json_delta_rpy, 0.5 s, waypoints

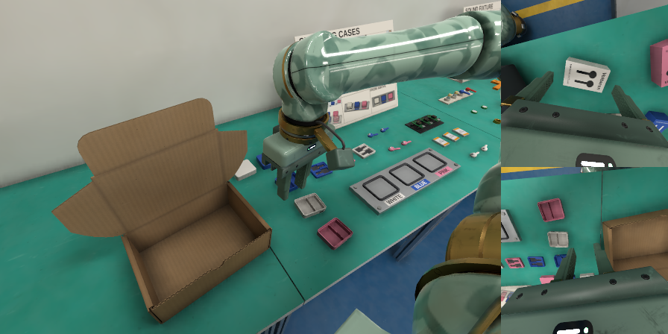R 372 -286 141, -2 0 -100, 0 100 0, 34. L 470 667 70, -1 0 -100, 56 83 0, 110. Base. Camera 189 -50 468, 57 -44 -69, -61 -79 0

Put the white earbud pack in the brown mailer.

{"right": {"position": {"x": 0.1, "y": 0.2, "z": -0.3}}, "left": {"position": {"x": 3.6, "y": 1.2, "z": -46.7}, "rotation": {"roll": 0.1, "pitch": -0.1, "yaw": 0.0}}}
